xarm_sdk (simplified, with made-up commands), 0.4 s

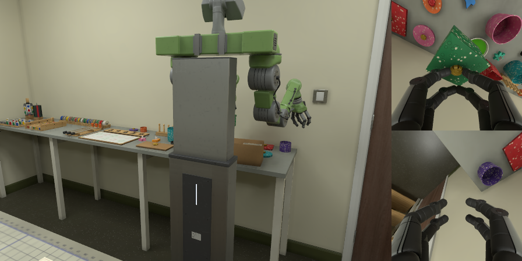R 649 -324 212, 29 -24 -93, 64 77 0, 35, tips 18 -25 146, 18 25 147, -18 25 147, -18 -25 147. L 665 177 253, 34 22 -92, -54 84 0, 19, tips 18 17 146, 18 -18 146, -18 -5 142, -18 5 142. Base. Camera -1108 -466 544, 87 44 -22, 45 -89 0
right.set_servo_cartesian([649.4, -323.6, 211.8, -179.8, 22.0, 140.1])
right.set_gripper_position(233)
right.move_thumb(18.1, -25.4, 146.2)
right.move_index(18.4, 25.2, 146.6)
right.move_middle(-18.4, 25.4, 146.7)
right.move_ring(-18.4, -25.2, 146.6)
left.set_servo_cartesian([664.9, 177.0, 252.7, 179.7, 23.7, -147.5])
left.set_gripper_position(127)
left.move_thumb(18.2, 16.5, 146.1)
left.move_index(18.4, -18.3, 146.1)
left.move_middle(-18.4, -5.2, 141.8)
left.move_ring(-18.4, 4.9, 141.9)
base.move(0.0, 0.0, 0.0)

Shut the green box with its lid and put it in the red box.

right.set_servo_cartesian([649.4, -323.3, 212.0, -179.9, 21.9, 140.1])
right.move_index(18.4, 25.3, 146.5)
right.move_middle(-18.4, 25.0, 146.6)
right.move_ring(-18.4, -25.4, 146.5)
left.set_servo_cartesian([664.7, 176.8, 253.3, 179.7, 23.7, -147.5])
left.set_gripper_position(26)
left.move_thumb(18.2, -9.5, 133.1)
left.move_index(20.4, 18.7, 126.1)
left.move_middle(-18.4, 15.8, 128.8)
left.move_ring(-18.4, -16.2, 128.9)
base.move(35.5, 93.6, 0.0)
